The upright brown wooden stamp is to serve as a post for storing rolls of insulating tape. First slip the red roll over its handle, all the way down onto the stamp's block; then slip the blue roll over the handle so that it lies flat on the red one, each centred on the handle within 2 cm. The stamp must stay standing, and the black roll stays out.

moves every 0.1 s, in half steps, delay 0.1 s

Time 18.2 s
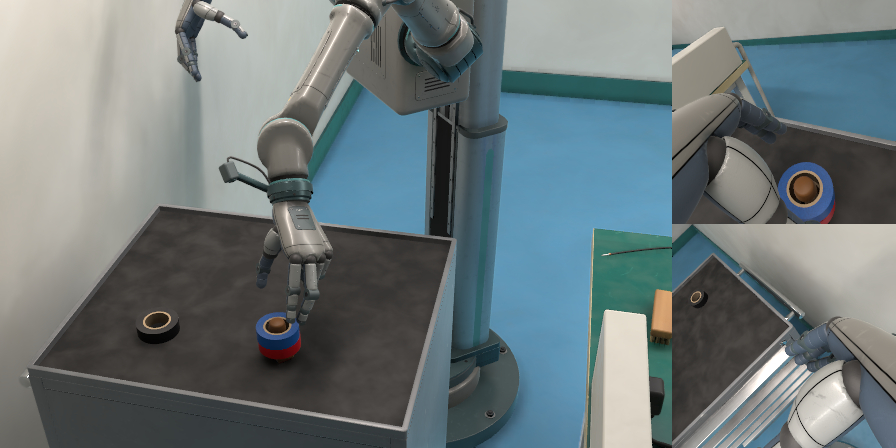C533 R440655639562557445422552466093t515490622i521603619m504605623r487605619l472601598e450615760 L476687502471593479448502585088t515504622i524401621m506401623r492469578l482468569e522603597

L549438534e552452539
L547448532l500500501e550460538
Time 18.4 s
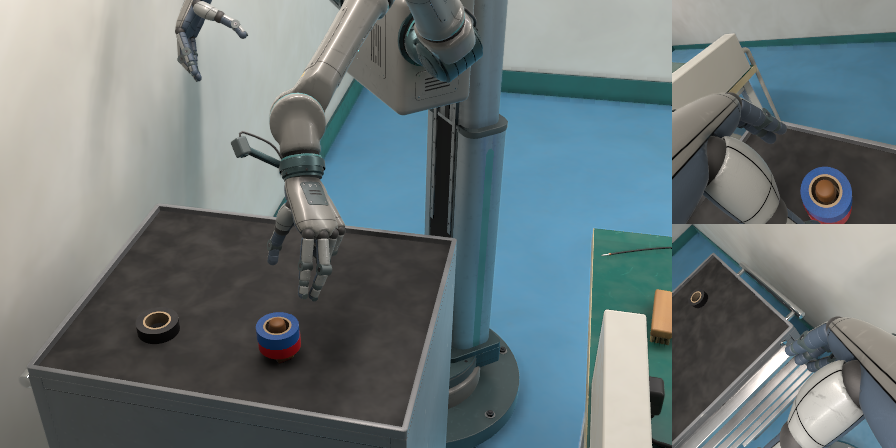C533 R440656639562557445422552466093t515490622i521603619m504605623r487605619l472601598e450615760 L482680506471593479448502585088t515504622i524401621m506401623r492469578l482468570e527598601

L537460525e540470529
L524474517e528482520
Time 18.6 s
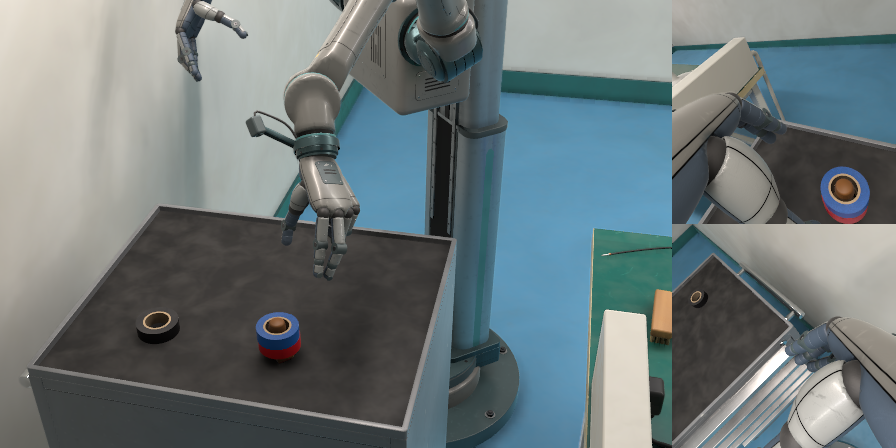C533 R440655639562557445422552466093t515490622i521603619m504605623r487605619l472601598e450615760 L486675509471593479448502585088t515504622i524401621m506401623r492468578l482468570e532594605

L512488508
hold
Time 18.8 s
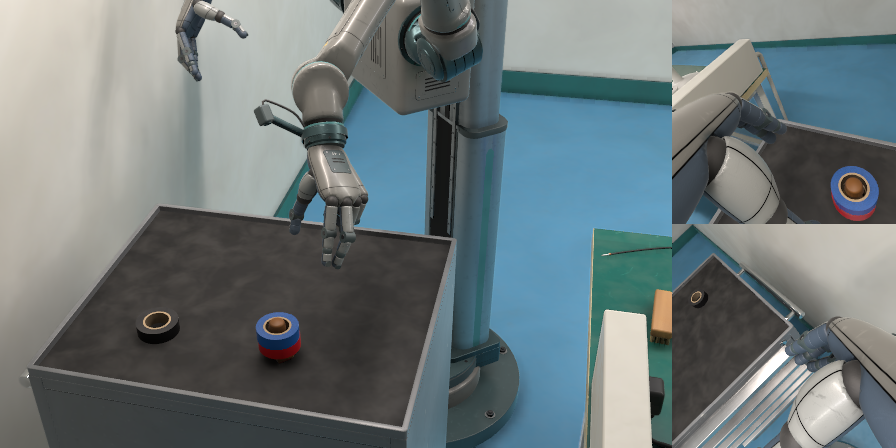C533 R440655639562557445422552466093t515490622i521603619m504605623r487605619l472601598e450615760 L488674510471593480448502585088t515504622i524401621m506401623r492468578l482468570e534593606

hold
hold
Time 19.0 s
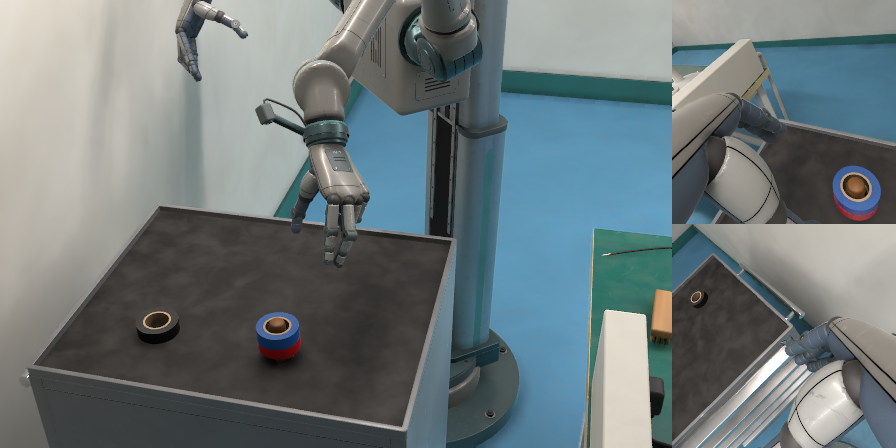C533 R440655639562557445422552466093t515490622i521603619m504605623r487605619l472601598e450615760 L488674510471594480448502585088t515504622i524401621m506401623r492468578l482468570e534593606

hold
hold
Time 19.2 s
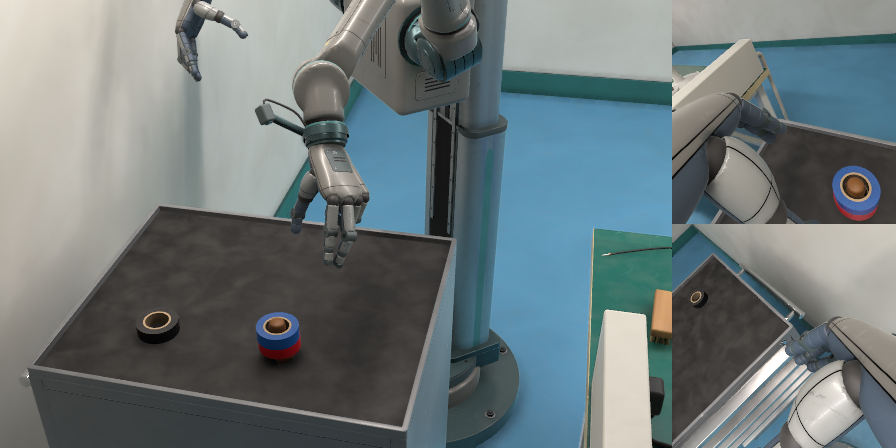C533 R440655639562557445422552466093t515490622i521603619m504605623r487605619l472601598e450615760 L488674510471594480448502585088t515504622i524401621m506401623r492468578l482468570e534593606

hold
hold
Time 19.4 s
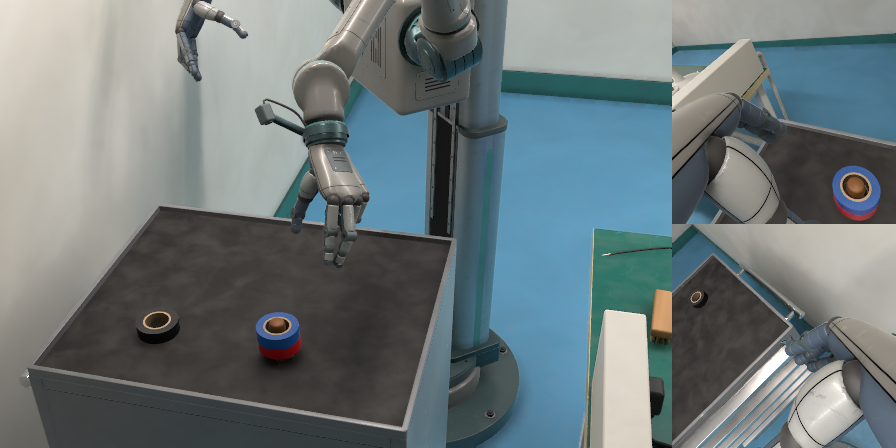C533 R440655639562557445422552466093t515490622i521603619m504605623r487605619l472601598e450615760 L488674510471594480448502585088t515504622i524401621m506401623r492468578l482468570e534593606

hold
hold
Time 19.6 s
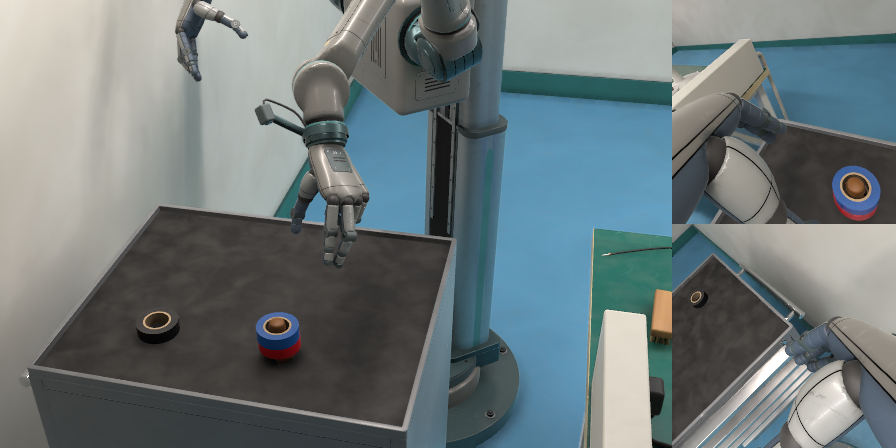C533 R440655639562557445422552466093t515490622i521603619m504605623r487605619l472601598e450615760 L488674510471594480448502585088t515504622i524401621m506401623r492468578l482468570e534593606

hold
hold
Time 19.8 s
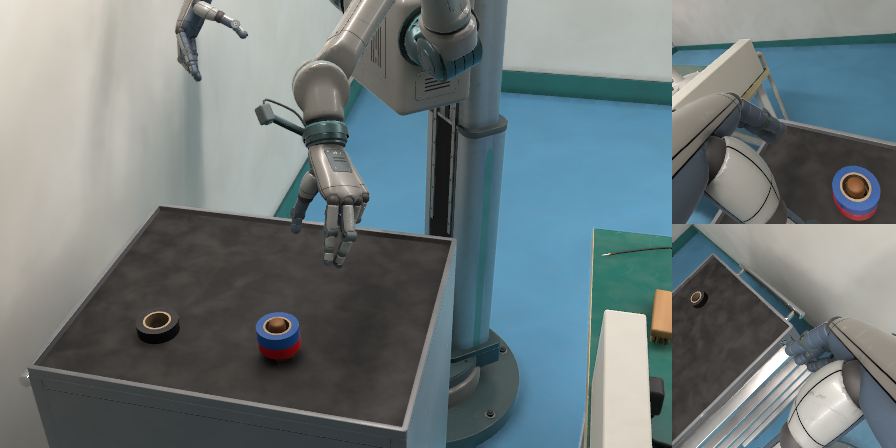C533 R440655639562557445422552466093t515490622i521603619m504605623r487605619l472601598e450615760 L488674510471594480448502585088t515504622i524401621m506401623r492468578l482468570e534593606

done
